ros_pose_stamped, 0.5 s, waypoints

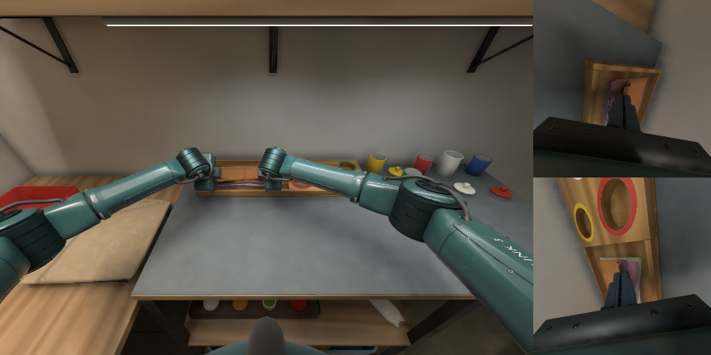R 669 -21 47, 67 -2 -74, -74 -1 -67, 2. L 670 181 45, 67 1 -75, 75 -1 67, 2. Base. Head 0 38. Camera 116 0 481, 79 0 -61, 0 -100 0
right_pose: {position: {x: 0.6693, y: -0.0212, z: 0.0472}, orientation: {x: -0.660, y: 0.660, z: -0.259, w: 0.247}}
right_gripper: {position: 0.0020}
left_pose: {position: {x: 0.6696, y: 0.1808, z: 0.0449}, orientation: {x: 0.662, y: 0.659, z: 0.257, w: 0.248}}
left_gripper: {position: 0.0019}
base: {forward: 0.0000, left: 0.0000, turn_left: 0.000}
head: {pan: -0.001, tilt: 0.662}

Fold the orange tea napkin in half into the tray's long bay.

right_pose: {position: {x: 0.6650, y: -0.0228, z: 0.0471}, orientation: {x: -0.659, y: 0.662, z: -0.260, w: 0.245}}
right_gripper: {position: 0.0000}
left_pose: {position: {x: 0.6657, y: 0.1824, z: 0.0449}, orientation: {x: 0.659, y: 0.662, z: 0.258, w: 0.247}}
left_gripper: {position: 0.0000}
base: {forward: 0.0000, left: -0.0002, turn_left: 0.000}
